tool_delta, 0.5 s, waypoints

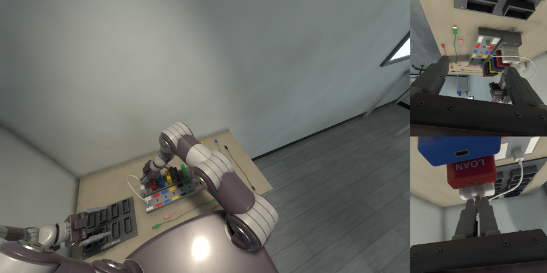R -332 774 360, -64 71 -28, 41 0 -91, 11. L -424 719 152, 55 73 40, -47 -13 88, 94. Base. Camera 911, 0 75 66, 100 0 0

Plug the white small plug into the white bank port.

R505501507499500501489 L501500500 B500500500
